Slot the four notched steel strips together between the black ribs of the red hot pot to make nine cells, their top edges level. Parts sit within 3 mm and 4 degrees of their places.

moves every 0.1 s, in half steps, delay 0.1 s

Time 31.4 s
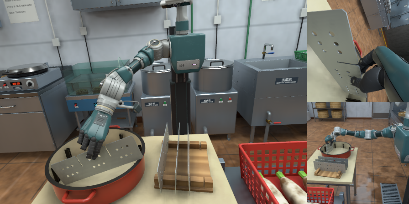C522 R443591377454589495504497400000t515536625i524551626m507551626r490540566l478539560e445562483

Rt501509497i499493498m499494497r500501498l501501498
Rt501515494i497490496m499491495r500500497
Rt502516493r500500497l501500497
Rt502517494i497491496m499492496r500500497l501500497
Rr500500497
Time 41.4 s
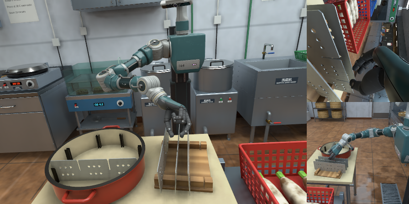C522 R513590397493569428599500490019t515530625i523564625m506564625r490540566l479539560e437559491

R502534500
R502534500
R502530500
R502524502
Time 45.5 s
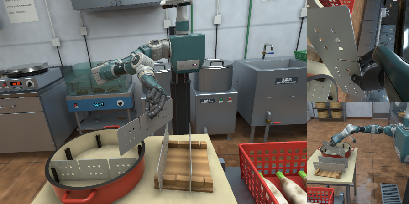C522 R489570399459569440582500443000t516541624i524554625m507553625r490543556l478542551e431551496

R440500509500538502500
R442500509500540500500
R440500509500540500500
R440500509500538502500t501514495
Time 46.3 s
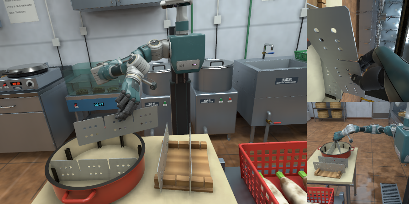C522 R462571403433569472539500408000t516541624i524554625m507553625r490543556l478542551e429552498

R440500507500538502500e502498496
R446500509500534500500
R454500506500528500500
R466504506500522502500
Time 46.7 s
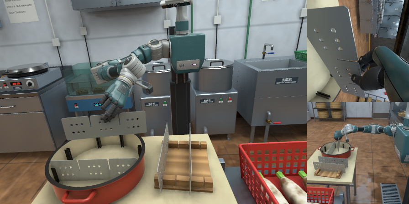C522 R449572405428569490513500401000t516541624i524554625m507553625r490543556l478542551e430551497

R478510505500516502500
R490516505
R498516502
R502514502
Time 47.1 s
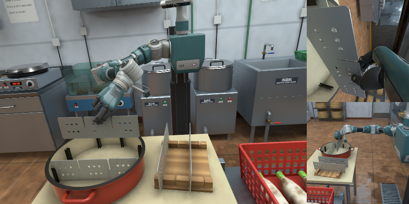C522 R443575406427569499502500400000t516541624i524554625m507553625r490543556l478542551e430552497

R504510502
hold
hold
hold
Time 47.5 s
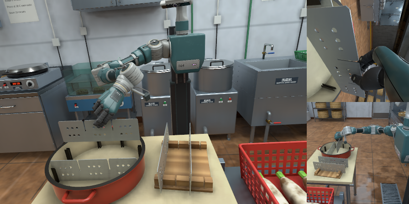C522 R443577405427568499502500400000t516541624i524554625m507553625r490543556l478542551e430553497

R500502502500500498500
R498508502500500496500
R498516502
R500522504
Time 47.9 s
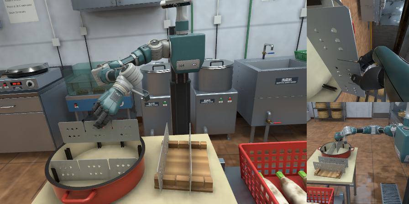C522 R443579405428569499502500400000t516541624i524554625m507553625r490543556l478542551e430554498

R504526504
R504526506
R504522504
R502516504
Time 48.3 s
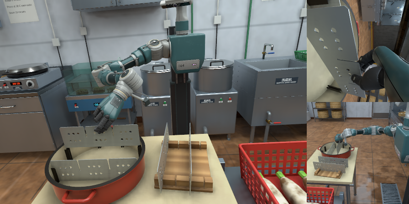C522 R442584406428570499502500400000t516541624i524554625m507553625r490543556l478542551e430555499

R502508504
hold
hold
hold
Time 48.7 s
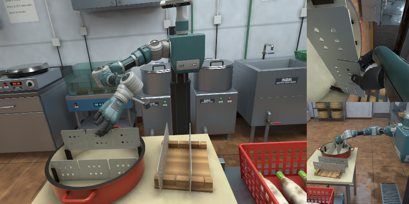C522 R442587406428570499502500400000t516541624i524554625m507553625r490543556l478542551e430556499

R502502502
R502510502500500498500
R502522504
R502530504
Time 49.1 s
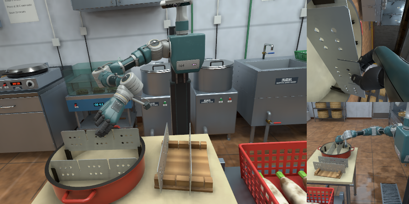C522 R442588406429570499502500400000t516541624i524554625m507553625r490543556l478542551e430556499

R502536504
R504536504
R504532504
R502526504e500504502
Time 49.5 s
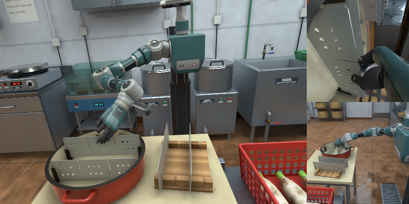C522 R442596406429571499502500400000t516541624i524554625m507553624r490543556l478542551e430559500

R502518502
R502510502
hold
hold
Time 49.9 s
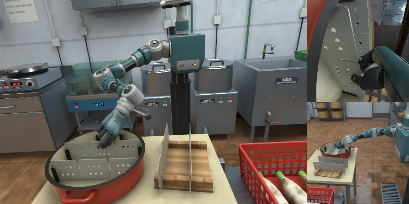C522 R442601406429571499502500400000t516541624i524554625m507553624r490543556l478542551e431560500

R502500502t501511496i499495498m499495498
R502502502t500504498i500498499m499498499
Rt500499500i500501500m500501500
Rt500499500i500501500
Rt500499500i500502500m501502500
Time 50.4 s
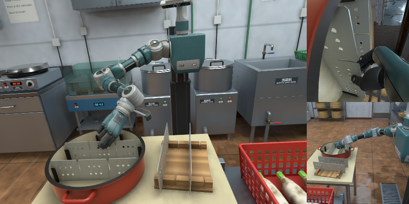C522 R442601406429570499502500400000t516540624i524555625m507554625r490543556l478542551e431560500

R502498502t500498500i500503500m500503500
R502490502t500494500i500506500m500506500r500499501l500499501
R502478502t500492500i500507500m500507500r500500503
R502460502r500499504l501498505
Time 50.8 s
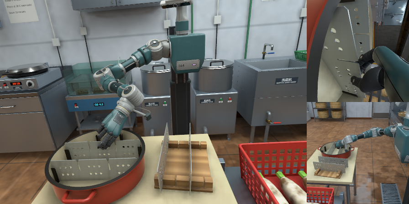C522 R443600406429571499502500400009t516536624i524559625m507559625r490543557l478541551e431560500

R504444502500498500500t500496500m499503500r500499503l501499504
R514440501498494500500r500497504
R528448501498486500500r500498504l501499503
R544468498500478502500r500499505
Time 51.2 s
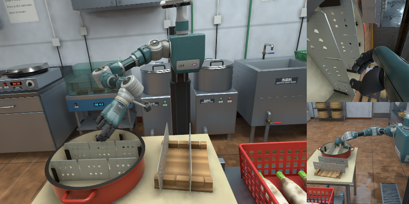C522 R444590406429570496505500400018t515531624i524563625m506563625r490541562l478540556e430557500

R556486495500472502500r500500502l500499502
R568498494500468500500r500500502l500500502
R574498494498464500500e500496498
R576498496498462502500
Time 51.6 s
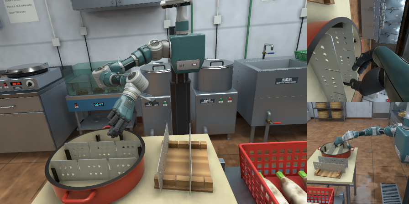C522 R456587404431570482526500403018t516530624i524563625m506563625r490540566l479538559e430557500

R574496496498462502500
R576498494500462500500
R574498492500462500500
R574498492498462500500
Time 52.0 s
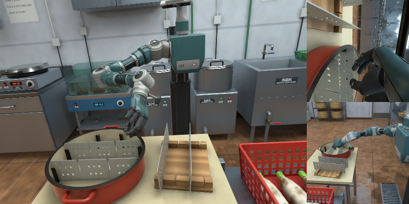C522 R470587403437569465548500412018t516530624i524563625m506563625r490540566l479539559e430557499

R574496494498462500500
R574498494498460500500
R574498492498460502500
R572498492498462502500
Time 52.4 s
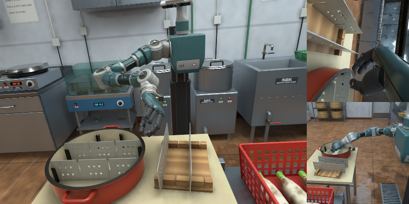C522 R487587400450568447573499431018t516530624i524563625m506563625r490540566l479539559e432557496

R572496492500462500500
R572498494500462500500
R572498492498462500500
R574498492498462500500e515490475
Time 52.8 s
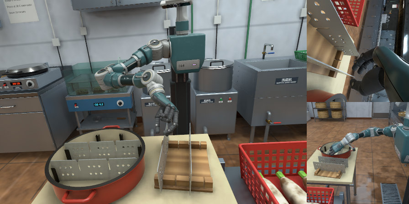C522 R503587398466568435589500454018t516530624i524563625m506563625r490540566l479539559e435558493

R572496492498462500500
R568496492500464500500
R560500493500468500500
R548502493498476500500
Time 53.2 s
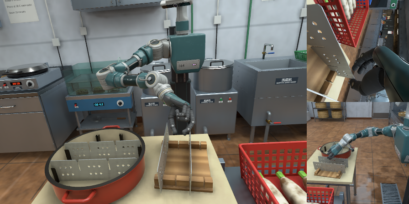C522 R517586396484567428598500478018t516530624i524563625m506563625r490540566l479539559e438556487

R534506496498482500500
R522510501500488500500
R510516501
hold
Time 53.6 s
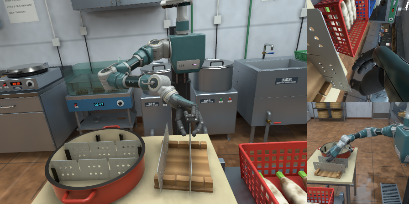C522 R524588395492567426599500490018t516530624i524563625m506563625r490540566l479539559e441556484

hold
hold
R502506502
R502516500
R502526498
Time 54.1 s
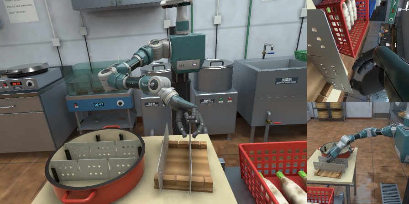C522 R524590395493567426599500490018t516530624i524563625m506563625r490540566l479539559e442556484

R502532498
R502534500
R502532504
R502524502
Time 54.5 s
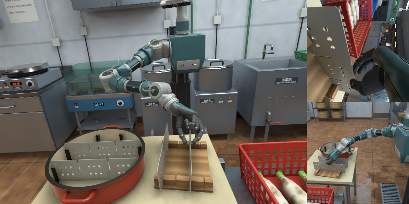C522 R524596394493567426599500490018t516530624i524563625m506563625r490540566l479539559e443559484

R502518502
hold
hold
hold
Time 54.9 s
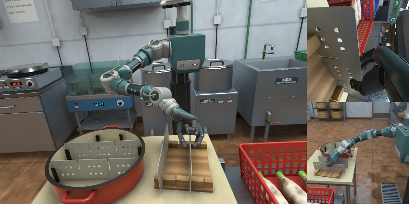C522 R524600394493567426599500490018t516530624i524563625m506563625r490540566l479539559e443561484

Rt499504500i499496500m500496500
hold
Rt500504500i500496500
Rt500504500i500496500m500496500
Ri500496500m500496501
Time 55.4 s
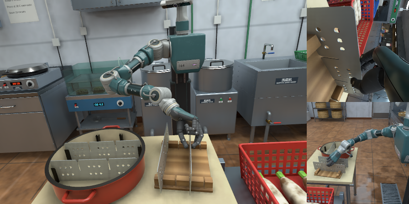C522 R524600394493567426599500490010t515534624i523559625m506560625r490540566l479539559e443561484

R502500502t500504500i500495500
Rt500504500i500495500m500496500
Rt500504500i500495500m500495500
Rt500504500i500497500m500495500
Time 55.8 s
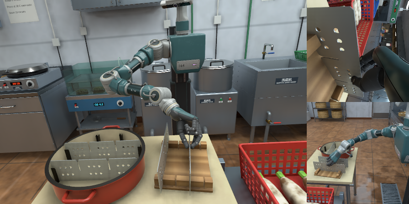C522 R524600394493567426599500490001t515538624i524554626m506555625r490540566l479539559e443561484

Rt501505498i499497498m500498498r500500499
Rt501512495i498495497m500497497r500500497l500501498
Rt502517493i498492497m499494496l501500497
Ri498492497r500500497l501501497
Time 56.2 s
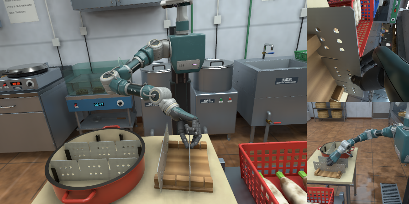C522 R524600394492567426599500490000t515539624i524553625m506553625r490540566l479539559e443561484

Rr500500497l501501497
R502494504i498491496r500500497
R502486504r500500497l500500498
R502470502i498492497r500500497l500500498
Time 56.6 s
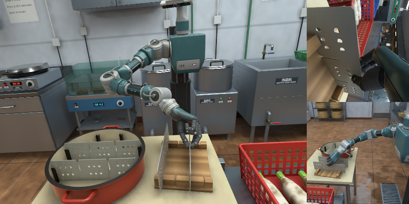C522 R524600394493567426599500490000t515541624i524553625m506553625r490540561l479540555e443561484

R502452502498500500500
R502434502t501515494r500501498l500501498
R502414504
R502402504
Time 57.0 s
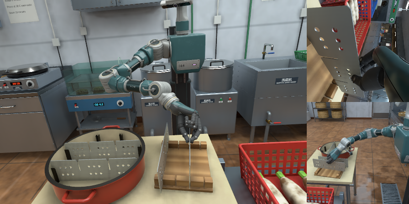C522 R524592394492567426599500490000t515541624i524553625m506553625r490540558l479540553e442558484

R500400504i498491496r500501499l500501499
R488414503
R466436502
R438464503500498500500r499501499
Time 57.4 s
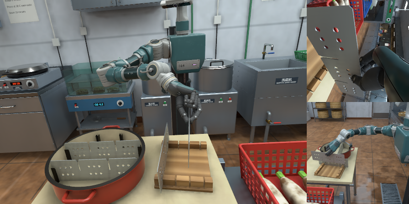C522 R523573394493567426599500490000t515541624i524553625m506553625r490542557l478542551e441550482

R412484505500496500500
R396498506500496500500
R390500504500496500500e455486560
R390498504500496500500e463486554
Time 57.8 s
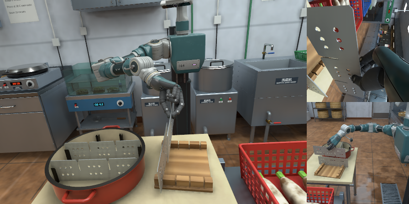C522 R506569394494567426600500492000t515541624i524553625m506553625r490542556l478542551e432546491

R390498504500496502500e471490548
R390500506500496502500e474496547
R390500506500496500500e480496539
R390500504500496500500
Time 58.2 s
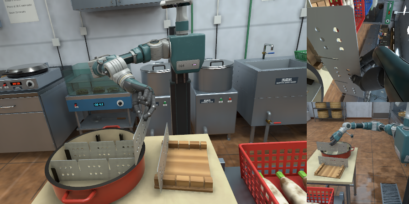C522 R483569395496567426600500495000t515541624i524553625m506553625r490542556l478542551e425544502

R390500504500496500500
R390500506500496502500
R390498506500496502500
R392498506500496502500t500515495r500501500
